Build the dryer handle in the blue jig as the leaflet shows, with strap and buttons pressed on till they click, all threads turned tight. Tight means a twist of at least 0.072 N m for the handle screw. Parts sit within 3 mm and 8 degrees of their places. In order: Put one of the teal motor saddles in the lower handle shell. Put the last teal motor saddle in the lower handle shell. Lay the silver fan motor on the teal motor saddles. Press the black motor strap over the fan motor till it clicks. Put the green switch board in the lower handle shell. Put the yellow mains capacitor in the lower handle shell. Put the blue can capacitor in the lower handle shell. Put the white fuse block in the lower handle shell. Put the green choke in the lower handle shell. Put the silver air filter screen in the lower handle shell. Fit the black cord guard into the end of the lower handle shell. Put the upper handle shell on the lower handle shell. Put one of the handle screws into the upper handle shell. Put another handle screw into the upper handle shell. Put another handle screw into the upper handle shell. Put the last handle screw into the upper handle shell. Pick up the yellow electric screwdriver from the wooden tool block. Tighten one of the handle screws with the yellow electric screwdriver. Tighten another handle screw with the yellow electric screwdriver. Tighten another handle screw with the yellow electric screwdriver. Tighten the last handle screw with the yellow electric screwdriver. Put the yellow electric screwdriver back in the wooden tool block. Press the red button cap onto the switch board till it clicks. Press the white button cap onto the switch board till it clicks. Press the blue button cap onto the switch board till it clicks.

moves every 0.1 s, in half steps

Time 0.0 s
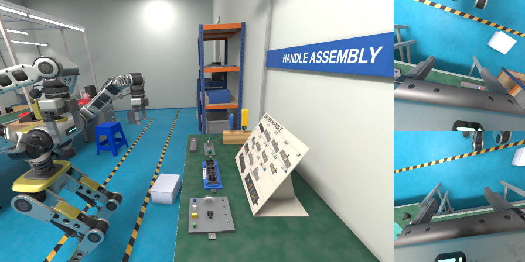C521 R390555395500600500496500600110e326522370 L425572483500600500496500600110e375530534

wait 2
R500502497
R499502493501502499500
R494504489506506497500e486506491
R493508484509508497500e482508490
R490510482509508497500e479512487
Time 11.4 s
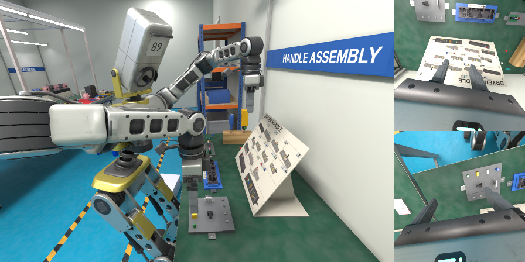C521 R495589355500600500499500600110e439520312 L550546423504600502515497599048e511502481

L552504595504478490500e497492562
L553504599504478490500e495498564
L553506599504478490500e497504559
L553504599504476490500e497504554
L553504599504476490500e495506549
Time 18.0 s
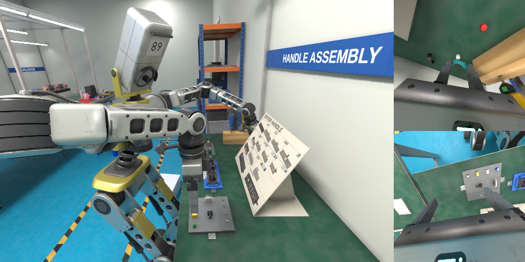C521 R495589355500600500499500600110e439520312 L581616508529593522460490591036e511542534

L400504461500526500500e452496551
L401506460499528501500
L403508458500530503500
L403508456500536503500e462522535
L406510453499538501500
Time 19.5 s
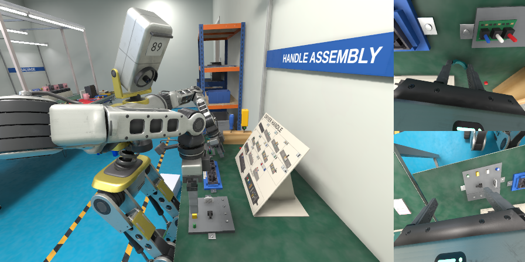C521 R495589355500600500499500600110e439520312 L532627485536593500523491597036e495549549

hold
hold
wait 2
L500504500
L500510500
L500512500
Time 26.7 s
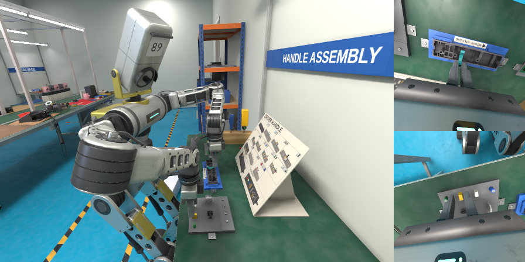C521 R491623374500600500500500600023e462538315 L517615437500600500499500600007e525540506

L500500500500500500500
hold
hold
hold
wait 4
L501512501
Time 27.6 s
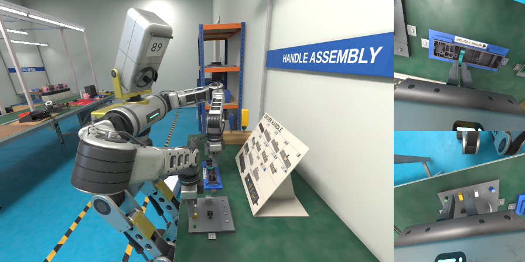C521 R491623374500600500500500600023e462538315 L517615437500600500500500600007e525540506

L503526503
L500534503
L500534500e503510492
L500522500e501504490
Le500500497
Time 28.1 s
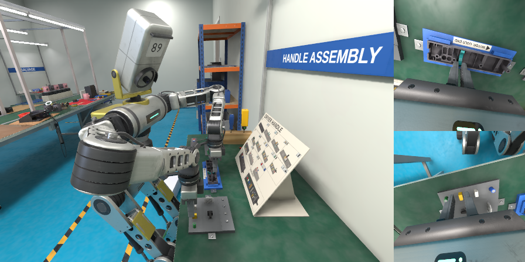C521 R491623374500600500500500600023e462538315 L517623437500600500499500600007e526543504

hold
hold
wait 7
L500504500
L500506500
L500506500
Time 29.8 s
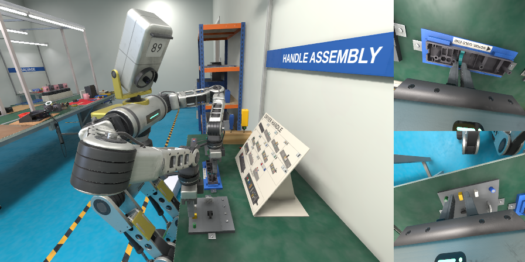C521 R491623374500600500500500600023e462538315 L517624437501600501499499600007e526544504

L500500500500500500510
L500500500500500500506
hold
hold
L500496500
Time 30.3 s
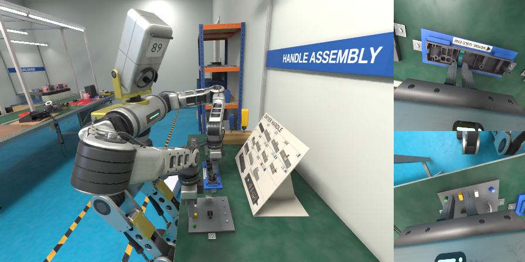C521 R491623374500600500500500600023e462538315 L517624437501600501499499600013e526544504

L500474500
L500450506
L501440533500498503500
L502444565499494504500
L502468593499490504500
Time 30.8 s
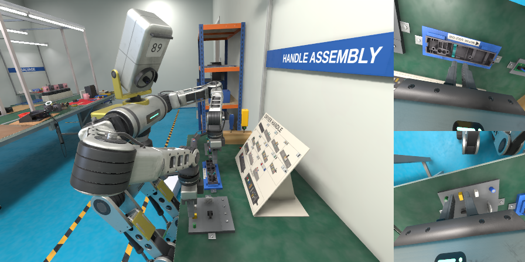C521 R491623374500600500500500600023e462538315 L517612444499600500497500600013e522538514

L502494607500488506509e444502614
L502506613500488506500e431510610
L502506613500490506500e419516608
L501506612500490506500e409524601
L504506612500488506500
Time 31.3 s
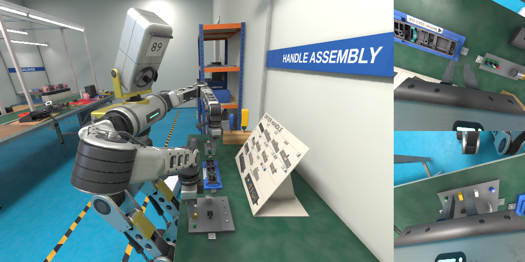C521 R491623374500600500500500600023e462538315 L518612474494600498487501599022e503542543

L504506612500488506500
L502506613500488506500
L502506613500488506500
L504506615500488506500
L504506612500490506500
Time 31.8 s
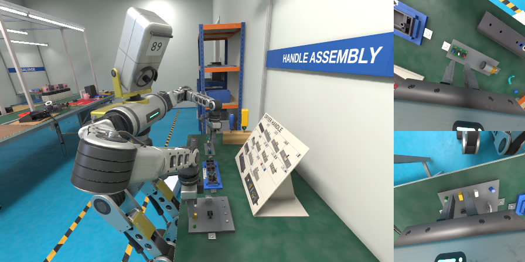C521 R491623374500600500500500600023e462538315 L518614504489599496476501597022e475550559

L504506612501490504500e425528515
L504506612501488504500
L504504612500488506500
L502504613500488506500
L504508612500490506500
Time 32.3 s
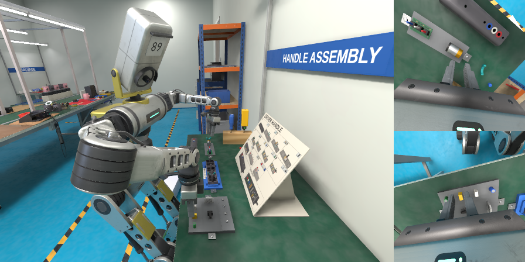C521 R491623374500600500500500600023e462538315 L519615534485599494466501594022e459555562

L505516608500490506500e489506500
L505526596500490503500
L504540564501494501500
L501548530
L503532509
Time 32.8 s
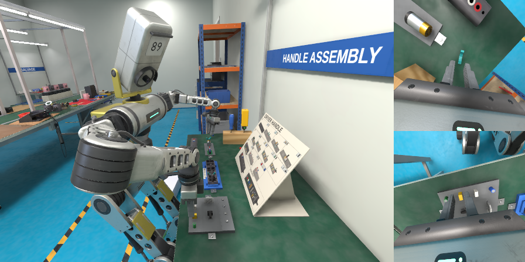C521 R491623374500600500500500600023e462538315 L520623555482598492460500592022e459556562

L501512501500498500500
hold
hold
hold
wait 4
L500510500
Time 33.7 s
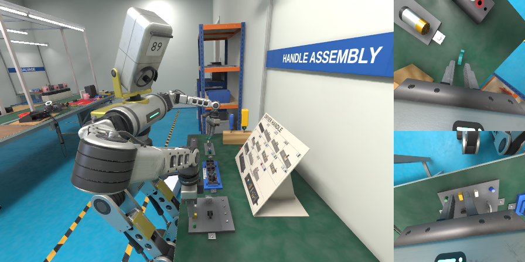C521 R491623374500600500500500600023e462538315 L520625555483598492459500591022e459555562

L499520501
L499520501
L500512500
hold
L500502500
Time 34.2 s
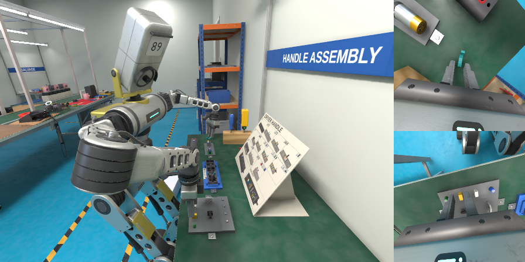C521 R491623374500600500500500600023e462538315 L520629555482598492460500591022e460555561

L500500500501500499478
hold
L500500500
hold
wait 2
L500476500
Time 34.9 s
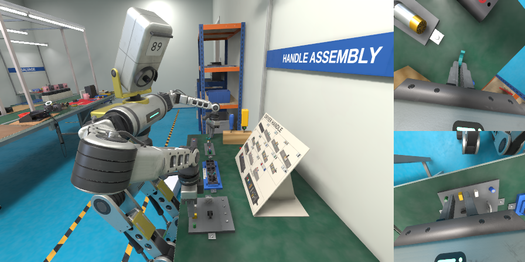C521 R491623374500600500500500600023e462538315 L520628555483598492460500591007e460555562

L501450499
L500430489500502500500e489508500
L499426473500504500500e492508500
L498446441501506499500e497504500
L498470409500510497500e506500500
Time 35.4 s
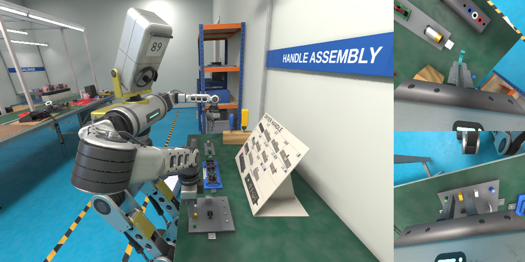C521 R491623374500600500500500600023e462538315 L519612546484599494463500593007e457556562

L498486393500512494500
L498492390500512494500
L496494391500510494500
L498494390499510496500
L498494390499512496500
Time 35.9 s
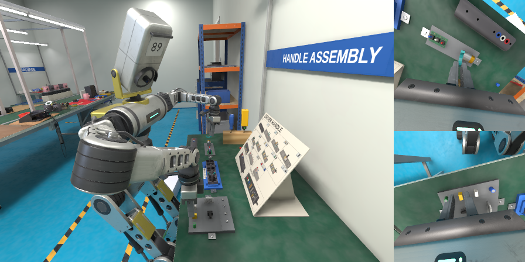C521 R491623374500600500500500600023e462538315 L519610516488599496473501596007e465553561

L498496390500512494500
L496496391500512494500
L496494391500512494500
Re500498500 L499494391499512496500e596464458
L499494391500510494500
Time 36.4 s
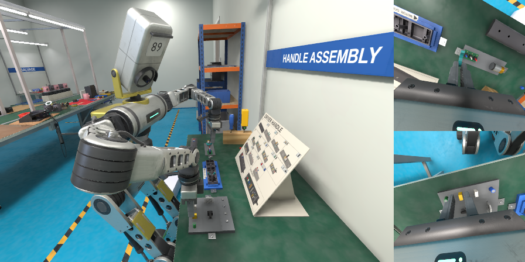C521 R491623374500600500500500600023e462538315 L518609487493600498484501599007e487546554

L499494391500510494500
L498494390500512494500
L499494391500512494500
L499496391500512494500e583470401
L498500393499512496500
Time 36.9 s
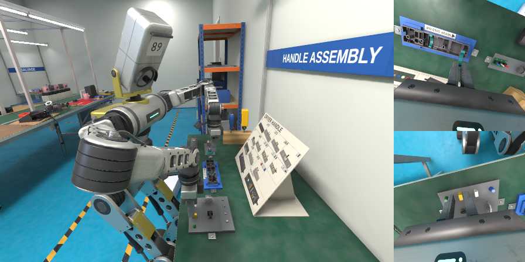C521 R491623374500600500500500600023e462537315 L517607458498600500495500600007e513538531

L498510398501510496500
L499540428500506497500
L500566460499504499500
L500566486
L500552497e507520487
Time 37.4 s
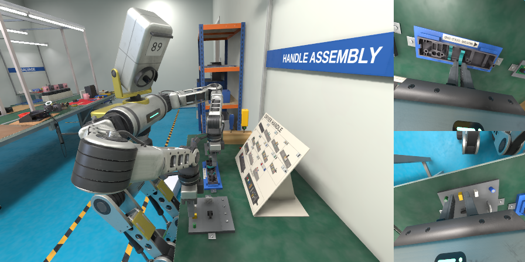C521 R491623374500600500500500600023e462537315 L517620444499600500499500600007e523542513

L500530500e503510494
hold
hold
hold
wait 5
L501500501
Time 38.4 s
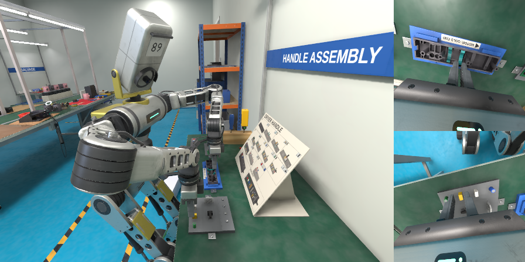C521 R491623374500600500500500600023e462538315 L517622444500600500499500600007e524543512

L501502501499498499500
L500504500
L500506500
L500506500
L500506500
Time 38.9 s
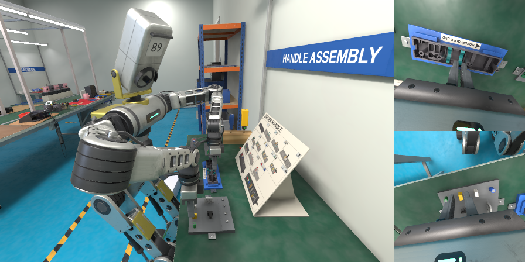C521 R491623374500600500500500600023e462538315 L517624444500600499498501600007e524544512

hold
hold
hold
L500500500500500500510
L500500500500500500506
hold
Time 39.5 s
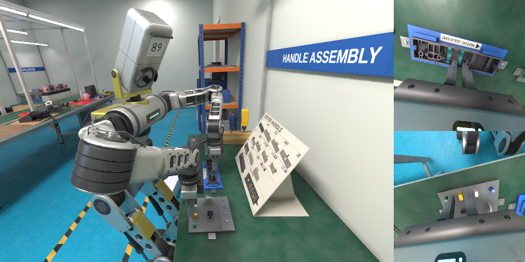C521 R491623374500600500500500600023e462538315 L517624444500600499498501600013e524544512

hold
L500486500
L500462500
L500444517500510500500
L500438548500528500500
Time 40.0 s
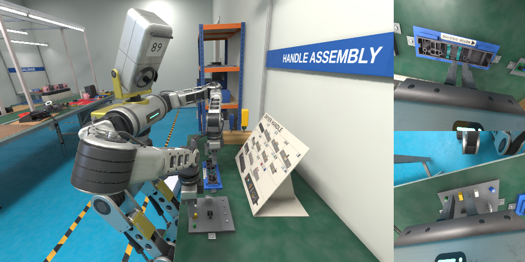C521 R491623374500600500500500600023e462538315 L517615447500600499504501600013e522541515

L498452578500544500500
L497478599500554500500e439494597
L495498609503560500528
L495504612501564499500
L497504613500566500500
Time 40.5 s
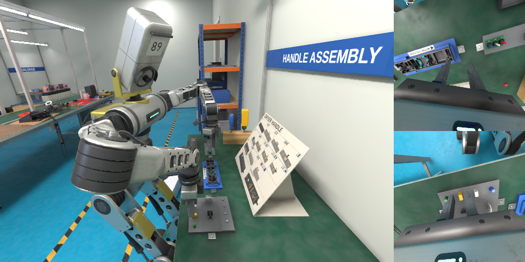C521 R491623374500600500500500600023e462537315 L516611474501600499554501584041e504541541

L497502613501564501500
L497504613503564500500
L498504612503564500500
L498502612503564500500
L498502615501564499500e384546525
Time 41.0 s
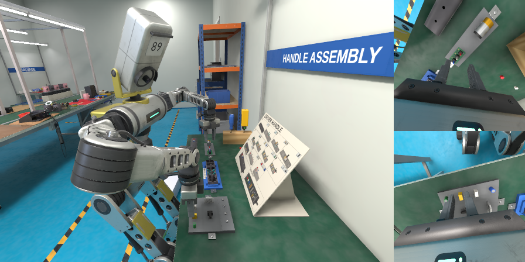C521 R491623374500600500500500600023e462537315 L515611504500600499592501540041e473551559

L498508612501562499500
L498520606503560500500
L498534583503548500500
L501546547503526500500
L500540517503510500500
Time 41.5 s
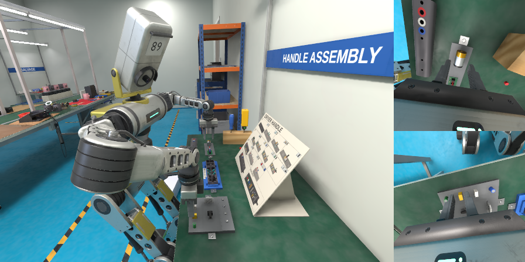C521 R491623374500600500500500600023e462537315 L515619524500600500600500502041e453558561

L500520506
hold
L500500500500500500500
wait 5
L501510501
L501520501
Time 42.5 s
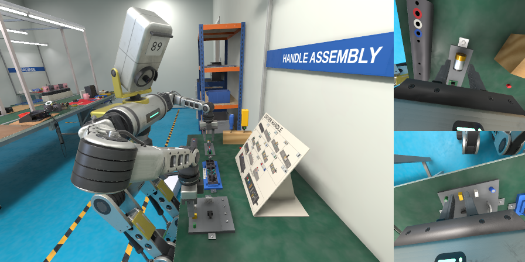C521 R491623374500600500500500600023e462537315 L515622525500600500600500501041e453557562

L501524501e503506500
L500524500
L501518499
L501512499
hold
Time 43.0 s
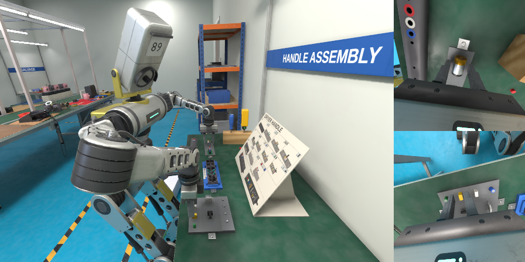C521 R491623374500600500500500600023e462537315 L515627525500600500600500501041e455557562

hold
L500500500499500499478
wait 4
L500500500500500500490
hold
hold
L500476500
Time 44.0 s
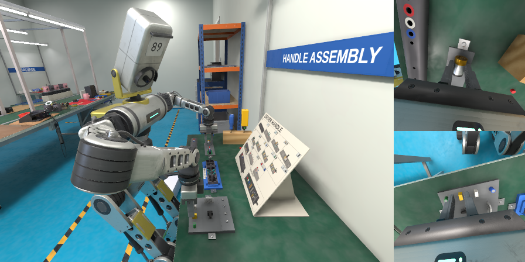C521 R491623374500600500500500600023e462537315 L515627525500600500600500501026e454557562

L501452499
L500434492
L499430479
L499444448
L498466418
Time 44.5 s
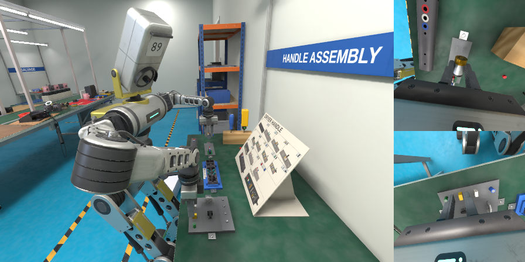C521 R490623374500600500500500600023e462537315 L515612519501600500600499501026e456557562

L498484401
L498494395
L496498394
L498498395
L498498395e613456450
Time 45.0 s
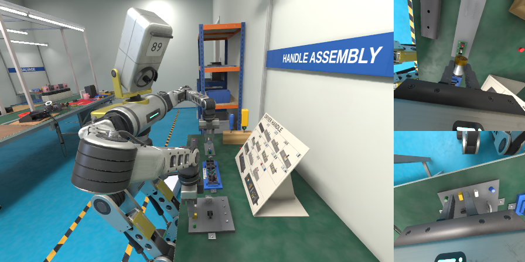C521 R491623374500600500500500600023e462537315 L514609492500600500600500501026e482548556

L498496395e615450431
L498496395500500500500
L498496395
L498496395
L499498394
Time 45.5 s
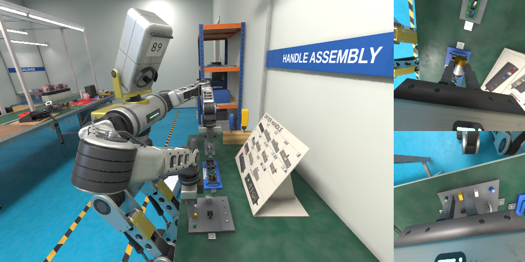C521 R491623374500600500500500600023e462538315 L513609464500600501600500501026e511538534

L499500394
L498508401e554492396
L499534425e539508417
L499558453e526526444
L500562480e514532472
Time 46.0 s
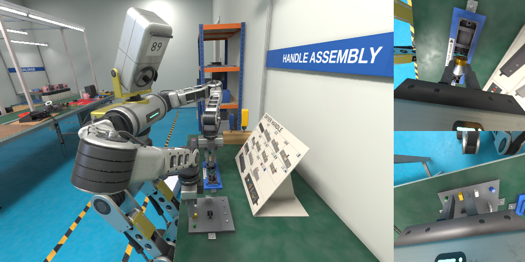C521 R491623374500600500500500600023e462537315 L512615442500600501600500501026e524539509

L501548496
L501526501
L501508501
hold
L500500500
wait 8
L500502500
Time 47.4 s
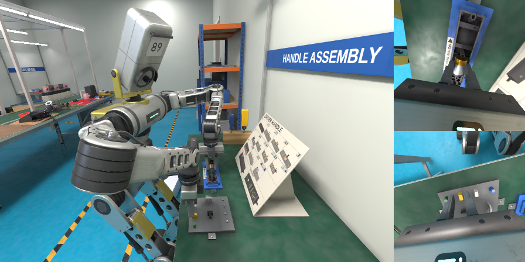C521 R491623374500600500500500600023e462538315 L513622441500600500600500501026e525542507

L500504500
L500508500
L501508499
hold
hold
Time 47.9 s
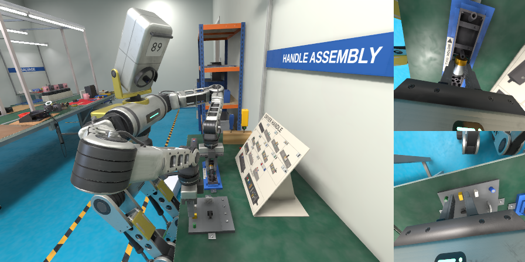C521 R491623374500600500500500600023e462538315 L513623441500600500600500501026e525543507

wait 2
L500500500
L500502500
hold
L500500500500500500510
L500500500500500500506
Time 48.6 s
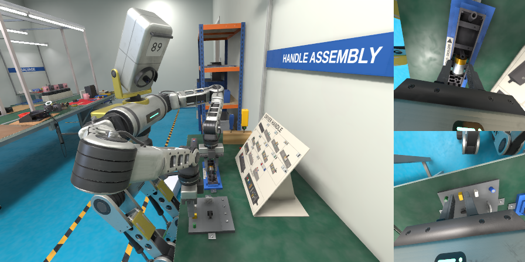C521 R491623374500600500500500600023e462538315 L513624441500600500600500501036e525543507

hold
hold
L500496500
L499474501
L501450507500498500500
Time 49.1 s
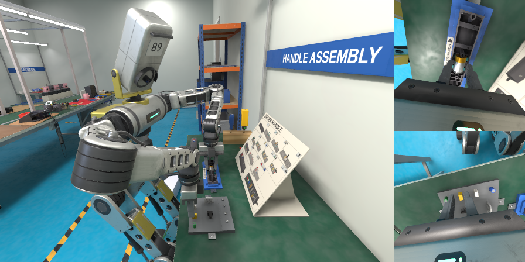C521 R491623374500600500500500600023e462538315 L513620441500600500600500501032e525542507

L513444533497484497500
L527454564494468497500
L536476588493458496500e447492609
L540496598493454496515e434504613
L543506601492452494500e423516607
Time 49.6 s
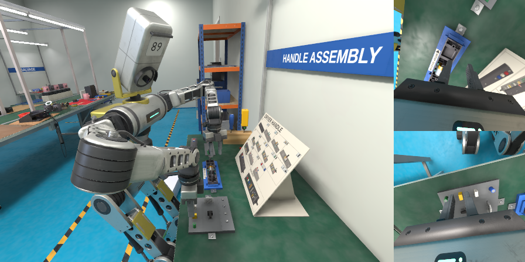C521 R491623374500600500500500600023e462537315 L521613461504600495594497534046e514539530

L545506602492450494500
L547504602492450494500
L552506601494452494500
L562506594494456494500
L574506584493458493500
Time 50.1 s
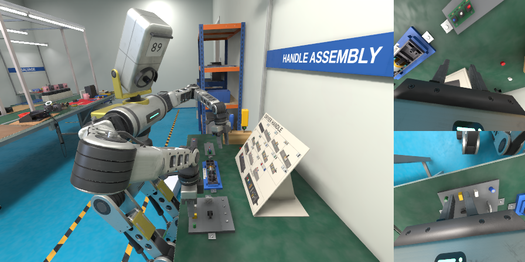C521 R491623374500600500500500600023e462538315 L536614487513599491571497571047e492546551

L587504568493464493500
L599504554496472493500e509492494
L607502537496480493500
L612500525496484493500
L612502516497488494500
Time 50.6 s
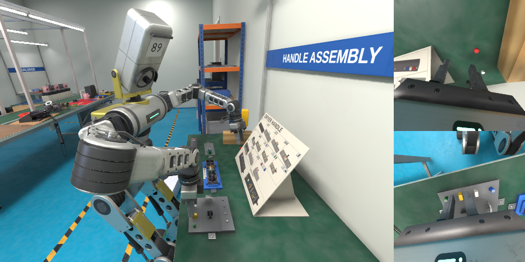C521 R491623374500600500500500600023e462538315 L563615499521597490553498585047e495545549

L613502512499490493500
L613502509499490493500
L612502508499492493500
L602504501497498494500e558504437
L591508489497506494500
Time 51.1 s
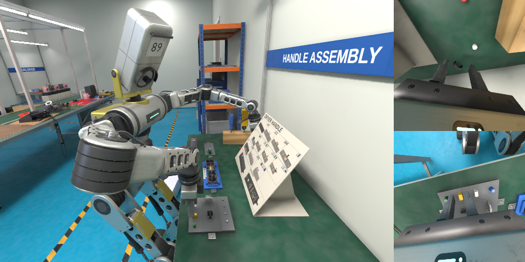C521 R491623374500600500500500600023e462538315 L592615501526596489548497588047e511545535

L574514475499516496500
L557522466501524499500
L536530471500520500500
L517534483500510500500
L506524494
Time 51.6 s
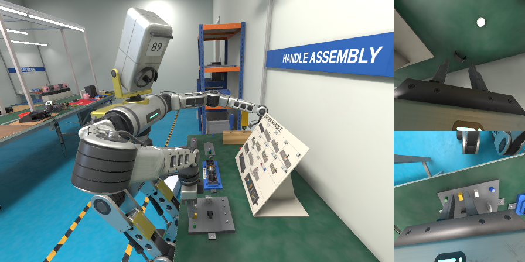C521 R491623374500600500500500600023e462537315 L603622495525596485560497580047e521552519

hold
hold
hold
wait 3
L499512501
L499524501
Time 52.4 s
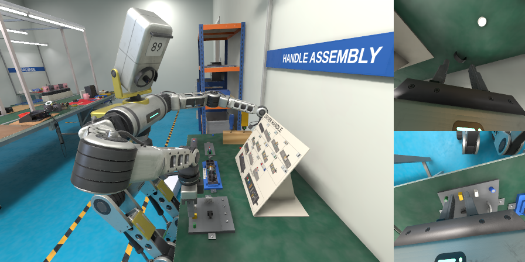C521 R491623374500600500500500600023e462537315 L603623495525596485559497580047e521553519

L499530501
L500528500
L501522501
L500516500
hold
